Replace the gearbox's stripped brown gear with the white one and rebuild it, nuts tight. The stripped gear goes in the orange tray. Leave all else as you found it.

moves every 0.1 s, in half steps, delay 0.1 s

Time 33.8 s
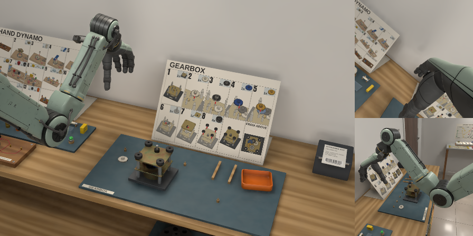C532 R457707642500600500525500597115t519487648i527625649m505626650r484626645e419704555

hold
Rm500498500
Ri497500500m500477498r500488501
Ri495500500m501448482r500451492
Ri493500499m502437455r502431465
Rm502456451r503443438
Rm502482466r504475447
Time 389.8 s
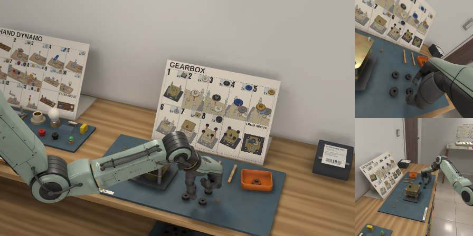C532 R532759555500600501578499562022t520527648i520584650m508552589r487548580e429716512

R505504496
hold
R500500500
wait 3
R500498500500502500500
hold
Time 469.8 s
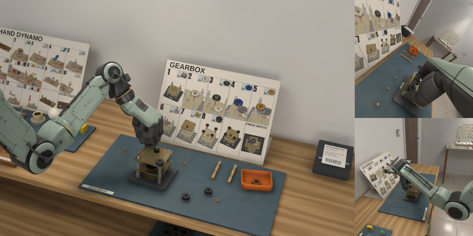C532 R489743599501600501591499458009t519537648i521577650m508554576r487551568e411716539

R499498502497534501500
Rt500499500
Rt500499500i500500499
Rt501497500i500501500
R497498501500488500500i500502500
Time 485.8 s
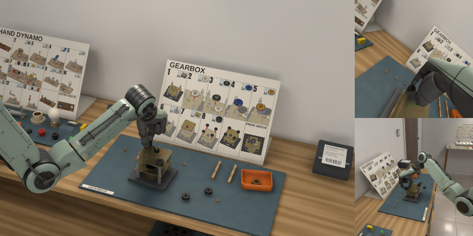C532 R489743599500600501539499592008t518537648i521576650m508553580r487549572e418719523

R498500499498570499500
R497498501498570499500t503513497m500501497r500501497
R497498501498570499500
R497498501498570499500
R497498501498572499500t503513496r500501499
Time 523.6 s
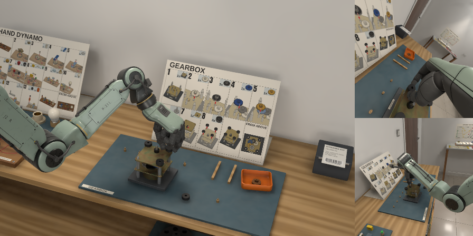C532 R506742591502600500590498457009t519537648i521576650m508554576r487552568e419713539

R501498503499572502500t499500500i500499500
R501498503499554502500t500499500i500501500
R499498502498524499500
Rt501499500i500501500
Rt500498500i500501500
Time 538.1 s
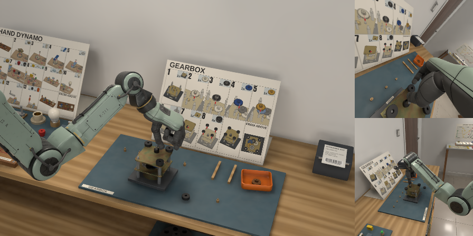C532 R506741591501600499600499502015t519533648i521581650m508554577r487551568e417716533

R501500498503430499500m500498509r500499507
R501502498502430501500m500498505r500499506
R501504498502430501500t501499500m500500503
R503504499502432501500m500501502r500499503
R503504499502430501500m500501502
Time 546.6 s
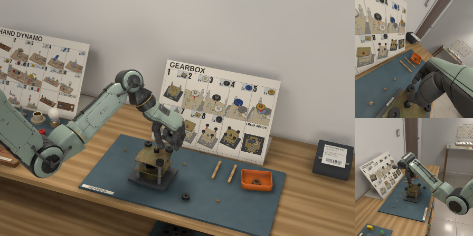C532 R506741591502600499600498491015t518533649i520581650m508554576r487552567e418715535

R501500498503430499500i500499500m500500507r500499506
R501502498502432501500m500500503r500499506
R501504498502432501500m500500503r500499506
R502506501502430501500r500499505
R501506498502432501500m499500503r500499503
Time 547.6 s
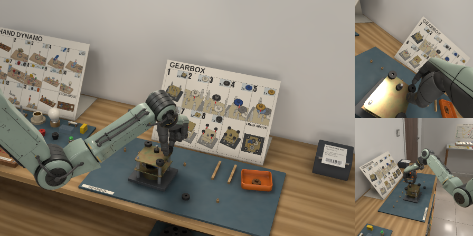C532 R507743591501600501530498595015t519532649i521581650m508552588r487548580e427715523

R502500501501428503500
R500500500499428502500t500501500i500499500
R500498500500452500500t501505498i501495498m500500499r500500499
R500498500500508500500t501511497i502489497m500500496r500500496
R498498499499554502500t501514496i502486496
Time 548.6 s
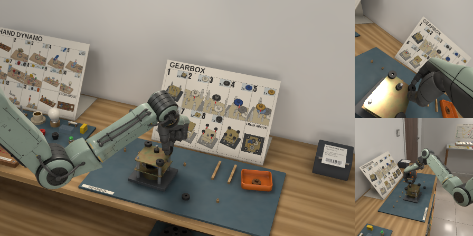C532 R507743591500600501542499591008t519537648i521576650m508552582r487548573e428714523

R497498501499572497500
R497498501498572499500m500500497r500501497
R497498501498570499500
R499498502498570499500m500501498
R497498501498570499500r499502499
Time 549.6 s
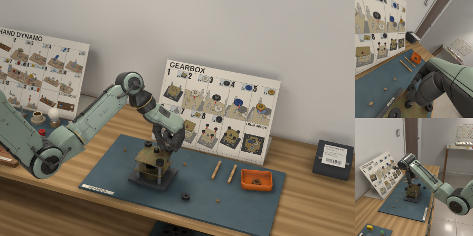C532 R506743591502600500597498477009t519537648i521577650m508553576r486552568e417715534

R499498502499572502500t502509497i501490497
R499498502499572502500t500503499i500497499
R499498502497566501500t500499500i500501500
R499498502497538501500
R499496502498512499500i500501500
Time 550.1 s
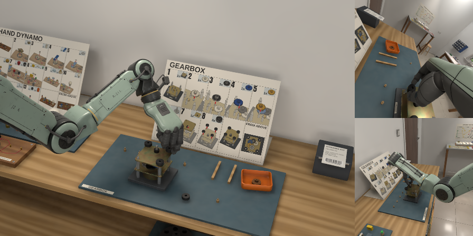C532 R506743592501600499564498423011t519536648i521578650m508553576r486552568e426704549

R498498499500502500500t500499500
Rt501497500i500502500
Rt500498500
R500500500500492500500
R499500502500466500500t500498500m500499506r500498505
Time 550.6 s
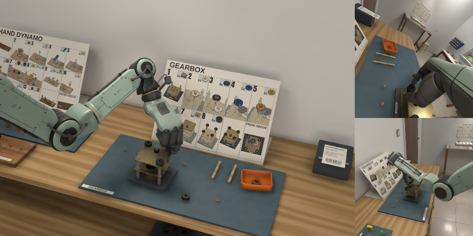C532 R506742592501600499563498422014t519533648i521581650m508553576r486552568e427703550

R498498499500440500500i499500500m500500507r501497508
R498494496500428500500m500500507r501497508
R499492497500428500500m500500506r500499506
R500496500500428500500m500500506r500500504
R500500500500428500500m500499504
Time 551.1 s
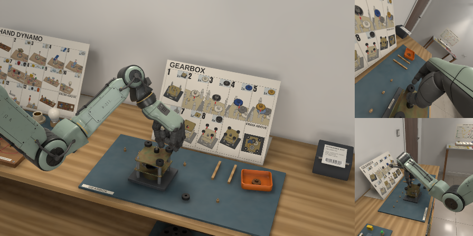C532 R506741591501600499596499471016t519532648i520581650m508552586r486549578e420712540

R501500498503428499500m500500502r500500501
R499500497503428499500m500500501
R499502497502430501500
R501502498502432501500t500499501
R501506498502432501500
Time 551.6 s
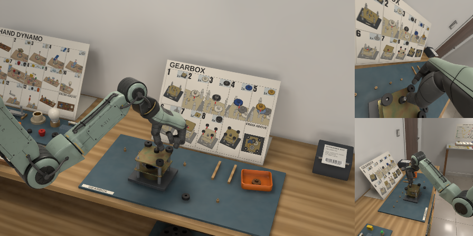C532 R506741591502600500592499538016t520532648i520581650m508552589r486549579e417718528

R502508501502432501500
R502506501502430501500
R501502498502430501500
R501502498501430503500
R502500501501430503500t500503500i500499500
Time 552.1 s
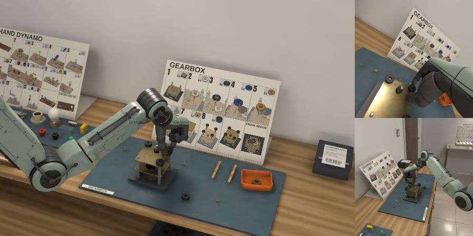C532 R506743591502600501549498587016t520531649i520581650m508552589r486549579e423717523

R502500501501428503500t500506500i501495500
R501500498501428503500
R501498498501428503500t500502500i500499500
R502498501501432503500t500505498i500496498
R500500500499478502500t500511497i501490497m500500497r500500497
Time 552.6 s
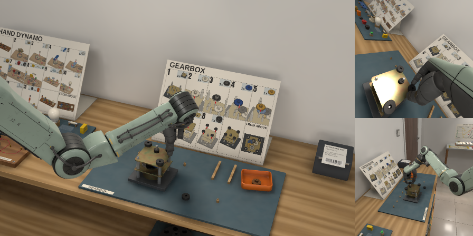C532 R507743591500600502482498598011t520535649i521578650m508552589r486549579e439707526

R500500500499536502500t501515495i502486496m500500496
R496498500500566500500r500500496
R496498500500574500500t502515496m500500496r500500497
R497498501500574500500m500500496r500500497
R497498501500572500500m500500496r500501497
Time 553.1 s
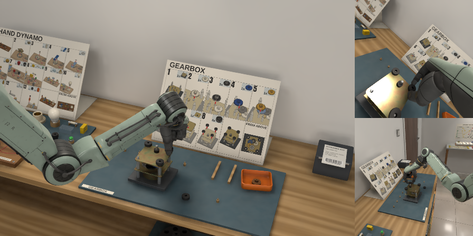C532 R507743591500600501523499597008t518537648i521576649m508552584r486549574e433712524

R497498501500572500500m500500496r500501497
R497498501499572497500
R497498501499572497500m500500496r500501497
R497498501500572500500
R499498502500570500500
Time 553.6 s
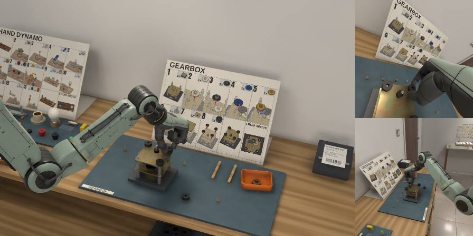C532 R506743591501600501579498561008t519538648i521577650m508553577r486550570e419718524

R499498502498570499500t504513496m500502499r500501498
R498498503498570499500
R498498503498572499500
R499498502498574499500
R499498502497574501500
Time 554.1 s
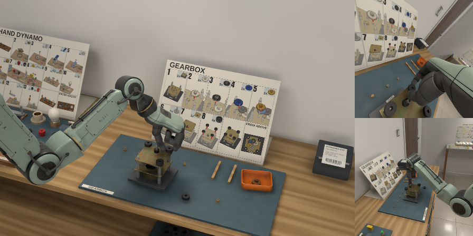C532 R506743591502600501600498498009t520538648i521577650m508554576r486552567e416717531

R498498503497572501500
R500498504498572499500t502513496
R501498503500574500500t501506499i501494499
R499498502499574502500t501500500i500501500
R499496502497536501500t501500500
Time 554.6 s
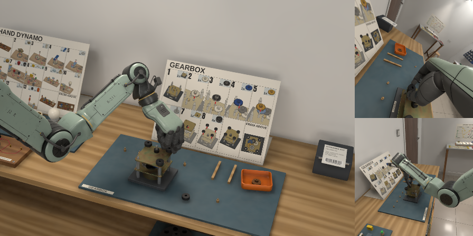C532 R506743591502600500575499434010t519537648i521577650m508554576r486552567e423709545

R499496502497474501500t501500500
R498494499500438500500t500499500i500500499
R498490496500428500500t500498500i500501500
R499492497500428500500t500497500
R501498498500428500500m500500501r500500501
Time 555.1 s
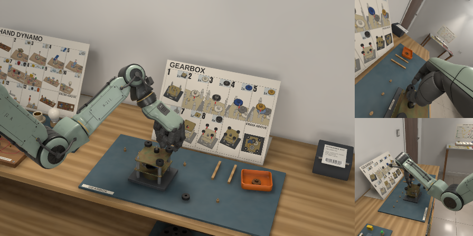C532 R506741591502600499593498464013t520535649i521580650m508554576r486552567e420711541

R500502500502428501500t500497500m500499506r500498506
R501502498502428501500m500500507r500497508
R501500498503430499500m500499505r500498508
R501500498503430499500m500500503r500499505
R501504498502432501500m499500503r500500503
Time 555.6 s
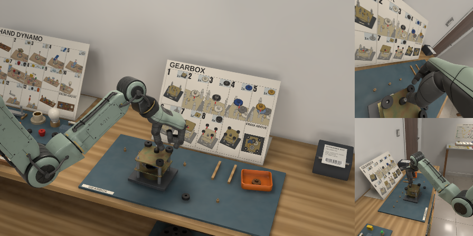C532 R506741591502600500595498532016t520532649i521580650m508553583r486549576e417718528

R501508498502432501500i500501500r500500502
R501508498502432501500m500500503r500500502
R502504501502432501500i499500500m500500503
R502502501501430503500
R501502498501428503500m500500502
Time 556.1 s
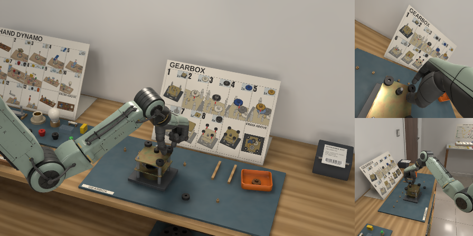C532 R506743591502600501555498583016t520532649i520581650m508553587r486548580e422717523

R503500499501428503500t499502500i500498500m500499502
R503500499499428502500t500504500i501495500
R500500500499428502500t500504500
R500500500501428503500t500499500i500499500
R500498500501452503500t500504499i500496499m500500499r500500499
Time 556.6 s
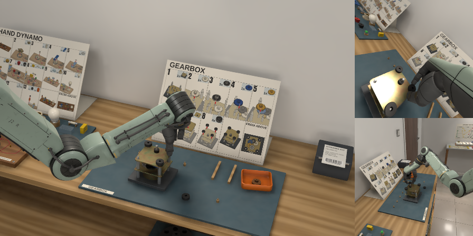C532 R507743591500600501496499600011t520535649i521578650m508552589r486548580e438708525

R500498500500508500500t500510497i501490497m500500496r500500496
R498500499500554500500t501515496i502485496
R497498498500572500500m500500496r500500496
R498498499500574500500m500500496r500500497
R498500499500574500500t504513497m500500496r500500497
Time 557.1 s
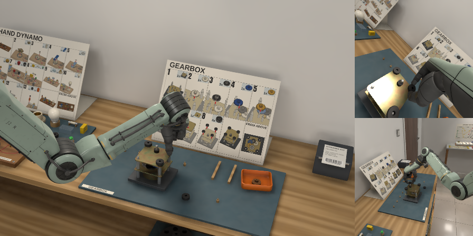C532 R507743591500600501516499599008t517537648i521576650m508553585r486548575e435710525

R498498499500572500500m500500496r500501497
R497498501499572497500m500500496r500501497
R497498501499572497500
R497498501500572500500m500500497r500501497
R497500501500570500500
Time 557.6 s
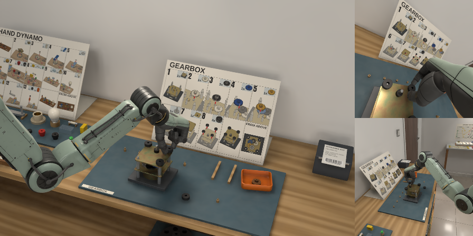C532 R507743591501600501575499566008t518537648i521576650m508553579r486550570e420718523

R497498501498570499500m500501498r500501498
R497498501498570499500
R498500503498572499500
R498498503498572499500
R499498502498572499500
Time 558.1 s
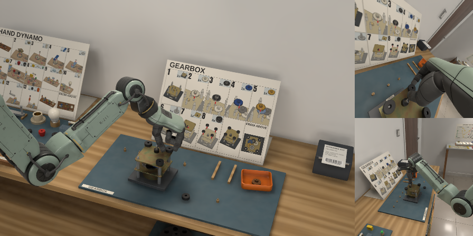C532 R506743591501600501600499504009t518537648i521577650m508554576r486551568e416718530

R499498502497574501500
R498498503497574501500
R498498503497572501500t502509498i501490497r500501499
R499498502497572501500t501503499i501497499r500501500
R499498502498566499500t500499500i500501500r500499500
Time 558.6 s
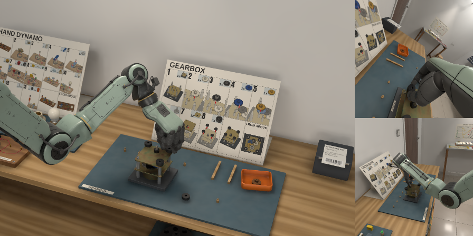C532 R506743591501600499580499440009t519537648i521577650m508554576r486551568e422710543

R499498502498540499500r500499501
Rt500499500
Ri500501500
Rt500497500i499502500
R499498502500492500500i499502500
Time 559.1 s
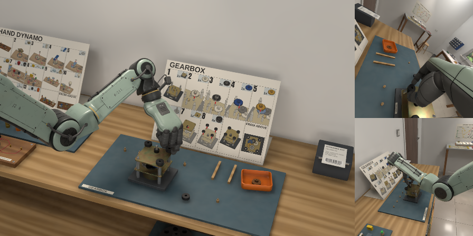C532 R506743591501600498562498422012t518535648i521579650m508554576r486551568e427703550

R499498502502466501500t501498500m500499503r500499502
R500498500501440503500t501499500m500500507r500499506
R499494497500430500500t501499500m500500504r500499506
R498490496501428498500m500500503r500499505
R498496499501428498500m500500503r500499504
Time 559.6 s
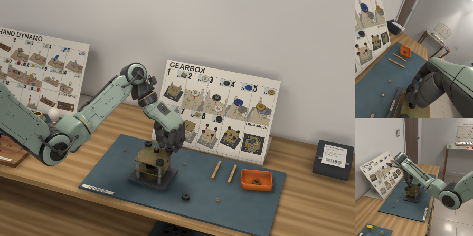C532 R506742592501600499590499457016t519532648i520581650m508553581r486549574e422710543

R500500500500428500500r500499504
R501500498502428501500m500500503r500500503
R501500498502428501500m500500503
R499502497502430501500t500499501
R501502498503432499500m499500503
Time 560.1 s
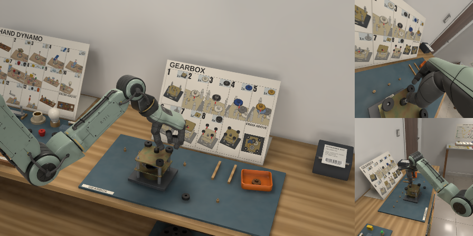C532 R506741591501600500597499526016t520532648i520581650m508553586r486548579e417717529

R501506498503432499500
R500508500502430501500m500500502r500500501
R500508500501430503500m500500502
R503504499502432501500
R503502499502432501500
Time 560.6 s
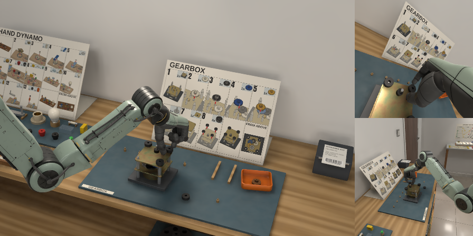C532 R506743591501600501560499580016t520531649i520581650m508552589r486548580e421717523

R503500499501430503500t500503500i500498500
R500500500501428503500t500506500i501495500
R500500500501428503500t500504499i501496499
R503500499499428502500i500498500
R502498501499432502500t500503499i500497499
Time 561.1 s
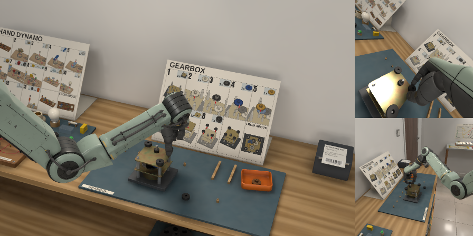C532 R507743591500600502496498600011t520535649i521578650m508552590r486548580e436710525

R500498500501478503500t500509498i501491498m500500498r500500498
R500500500502536501500t501514496i502486496m500499496r500500496
R497500498500566500500t501516496i502486496
R497500498498572499500m500500496r500500496
R497500501500574500500i502486496m500500496r500500497
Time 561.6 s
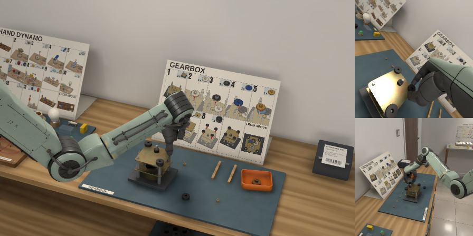C532 R507743591500600502508498600008t518537648i521576650m508552586r486549576e436709525

R497500501500574500500m500500496r500500497
R497500501500574500500t504515496m500500496r500501497
R497500501498574499500
R497500501498572499500m500500496r500501497
R497500501498570499500
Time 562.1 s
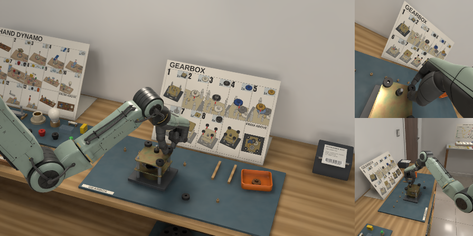C532 R507743591500600501571499571008t519537648i521576650m508552580r486550571e421717523

R497500501498570499500m500501497r500501497
R497500501498570499500
R496500502498570499500
R498500503498572499500m500501499r500501499
R499500502498574499500
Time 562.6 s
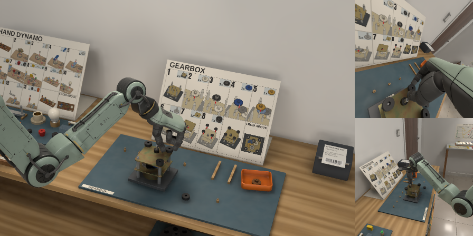C532 R506743591501600500599499512008t519537648i521576650m508553576r486551568e416718529

R499500502498574499500
R498500503498574499500
R498500503498574499500t502513496
R498498503499574502500t501506498i501493498
R499498502499572502500t500499500i500499500
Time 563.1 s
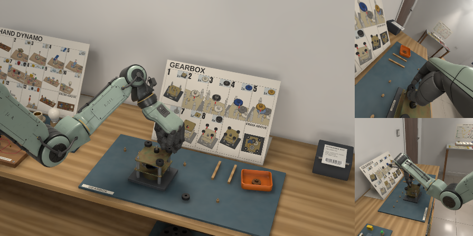C532 R506743591501600500583499445009t519537648i521577650m508554576r486552567e421711542

R499498502498534499500i500501500
R499496502498474499500
R498494499500438500500t501499500
R498490496500430500500t500498500i500501500
R499492497500428500500t500497500i500502499
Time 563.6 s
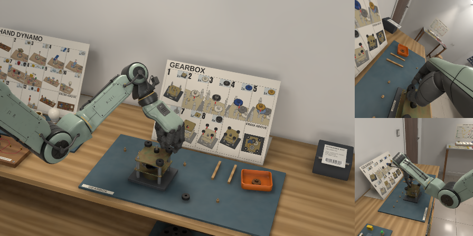C532 R506742591501600499587499451012t519535648i520579650m508554576r486552567e422709544

R500498500500428500500
R500500500502428501500t500498500i500501500m500499506r500498505
R501500498503428499500t500498500m500498509r500497507
R501500498503428499500m500498509r500497508
R499502497502430501500m500500506r500499507
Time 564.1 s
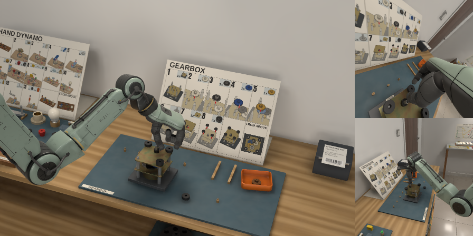C532 R506741591501600500598499519015t519532648i521581650m508552583r486549573e417717530

R501504498502432501500m500500503
R503508499502432501500m500500503
R503508499502432501500m500500503r500500501
R501504498502432501500r500500501
R501502498502432501500
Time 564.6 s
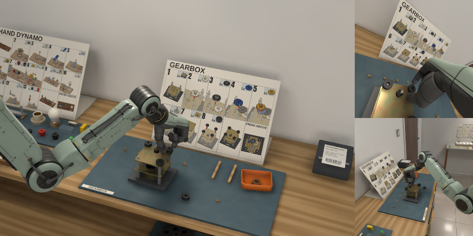C532 R506743591501600501565499576016t519531648i521581650m508552589r486548579e420718524

R501502498502430501500
R503502499501428503500t501502500i500498500
R503500499499428502500t500504500i500496500
R502500501499428502500i500496500
R500500500501428503500t500504500i500496500
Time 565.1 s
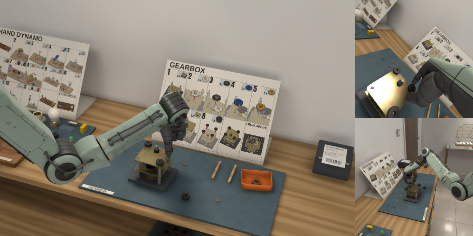C532 R507743591501600501503499600012t519534648i521579650m508552590r486548580e434711524

R500498500501452503500t500502500
R500498500499510502500t501507498i501492498m500500497r500500498
R498500499500556500500t501513497i502487496m500499496r500500496
R497500498500572500500t501514496i502486496m500500496
R497498498500576500500t502515496i502486496m500500496r500500496
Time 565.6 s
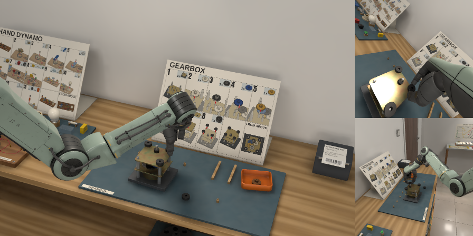C532 R507743591500600502503498600008t518537648i521576650m508551586r486548577e438708525

R497500501498576499500i502485496m500500496r500500497
R497500501498574499500m500500496r500500497
R497498501500574500500t504514497m500500496r500501497
R497498501501572498500
R497500501499570497500t505514496m500500496r500501497
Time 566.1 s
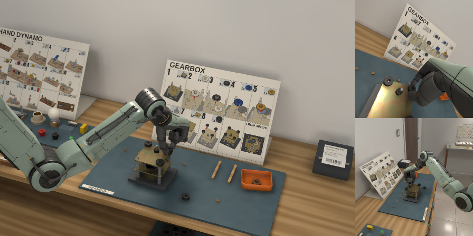C532 R507743591500600502567499574008t517537648i521576650m508552580r486549571e422717523

R497500501498568499500t505513496i502487496m500501497r500501497
R498500499498570499500t506511497i502488496
R497500501498572499500t506510498i501489497m500502499r500501498
R497498501497574501500t507512497i502487496m500501499r500502499
R498498499497576501500t507513497i501486496
